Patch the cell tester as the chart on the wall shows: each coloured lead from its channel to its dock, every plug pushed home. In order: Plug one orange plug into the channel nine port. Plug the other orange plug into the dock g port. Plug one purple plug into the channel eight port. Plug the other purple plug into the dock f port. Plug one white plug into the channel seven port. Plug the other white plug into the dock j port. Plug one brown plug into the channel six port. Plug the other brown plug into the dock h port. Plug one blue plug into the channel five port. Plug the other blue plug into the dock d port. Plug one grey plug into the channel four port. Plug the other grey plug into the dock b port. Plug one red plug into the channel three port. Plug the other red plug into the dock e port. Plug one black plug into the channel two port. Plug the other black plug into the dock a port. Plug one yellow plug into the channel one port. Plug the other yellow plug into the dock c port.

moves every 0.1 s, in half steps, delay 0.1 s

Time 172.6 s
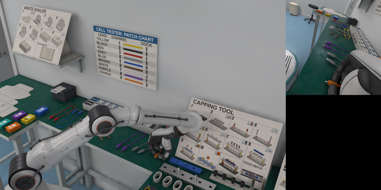C529 R516743532483597483430500572000t525552653i526580655m509562599r486557588l470557580e459657488

R499494499m500500496r500501496l500501497
R499490499m500500496r500501496l500501497
R497476500t500504499i501496499m500500496r499501496l500501497
R497466500m500500496r499501496l500501497
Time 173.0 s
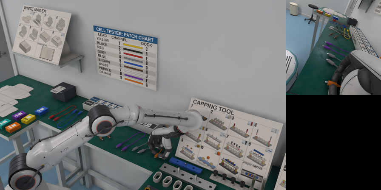C529 R516741532483597483430500572000t525551653i526580656m509562593r486558583l470558575e459657488

R497462500m500501497r500501497
R499466499t500505498i500495498m500502498r500502498l500501498
R499478499
Rr499502499
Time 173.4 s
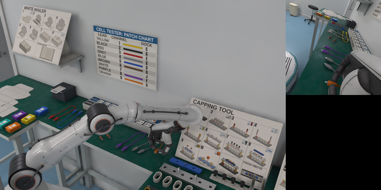C529 R516734533483597483430501572000t525551654i526580656m509564589r486560580l469559572e458655488

hold
hold
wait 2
R496498499
hold
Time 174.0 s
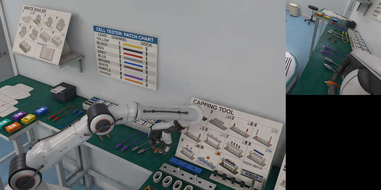C529 R516734532483597483430500572000t525551654i526580656m509564589r485561579l469560572e458655488

hold
hold
R490482510495496490500t501506498i501494497
R481468523489494479500
R470464538486492468500t501507498
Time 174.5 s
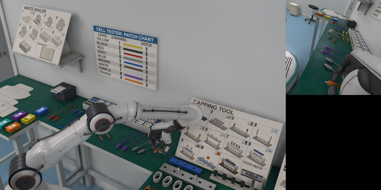C529 R516733533485597481430503571000t525552654i526579656m509564589r485561579l469560572e457653488

R465472544483492462500t501508497i502492496
R462476547486492460500t501509496i502491495
R464480545490494458500t501511495i502489495
R464482545496496458500t501512494i502488494
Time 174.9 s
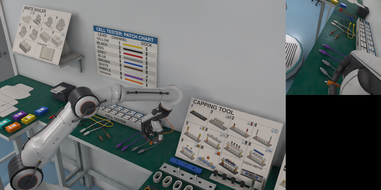C529 R511727542512594470430530565000t525552654i526579656m509564589r485561579l469560572e441637493

R463486542500498459500t501513493i502487493
R463488540504500460500
R465488541510500460500t501514494
R466488540514500461500
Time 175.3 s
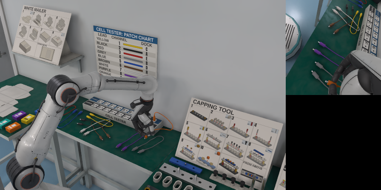C529 R505724551541585468442552563000t525553654i526579656m509564589r485561579l469560572e423624492

R468492538518500462500
R468494538524502465500
R466492540531502466500
R466492542534502469500
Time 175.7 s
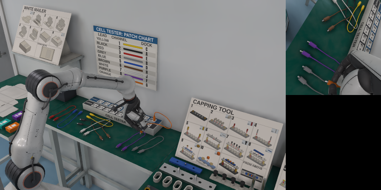C529 R500722560561575475457558569000t525553654i526579656m509564589r485561579l469560572e409617486

R468494541536500473500
R473496538537496477500
R476496535535494480500
R478498529525490482500
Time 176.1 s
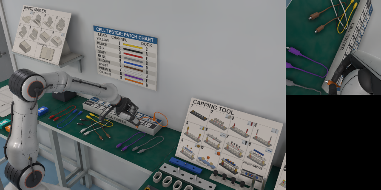C529 R493720572577563494471544585000t525553654i526579657m509564589r485561579l469560572e399613479

R481502526518484484500
R483504525515484484500
R485502522514488485500
R485500525517490488500
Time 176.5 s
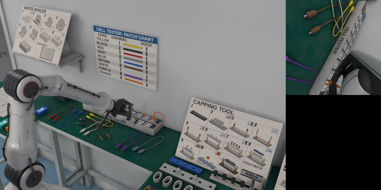C529 R490720578584553511467534588000t525553654i526579657m509564589r485561579l469560572e396612476

R483502536527492492500
R482502546535492497500
R485504549538490500500
R493508548535490503500
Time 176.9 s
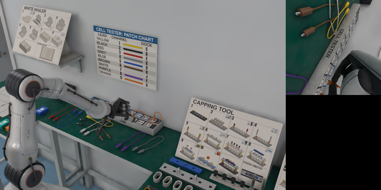C529 R486719587586545525464519591000t525553654i526579657m509564589r485561579l469560572e398613479

R510512539524494503500
R518514528513498501500
R510508512t501512494
Rt500511495i502488494m500500499
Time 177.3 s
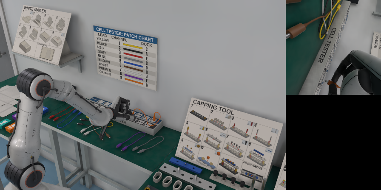C529 R486721596584541536460501592000t525553654i526579657m509564589r485561579l469560572e404616486

Rt500510496i502490495
R501498499t500506498i501494497
Rt500506497
hold
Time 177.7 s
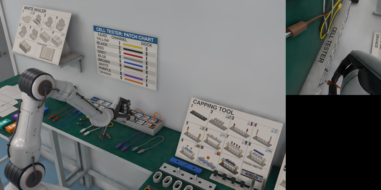C529 R487722597584540537460500592000t525553655i526579657m509564588r485561579l469560572e405616487

R499498499
hold
hold
R500502500
R500508500
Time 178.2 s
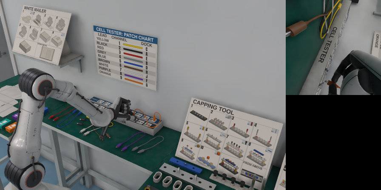C529 R487722597584540537460500592000t525553655i526579657m509564588r485561579l469560572e405616487

R501510501
R503508503
R506504505
R510500510
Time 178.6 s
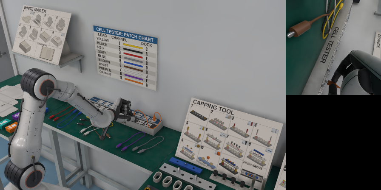C529 R488724598584540537460500592000t525553655i526579657m509564588r485561579l469560572e406617489

R510498510
R506500505
R501502501
R499504499
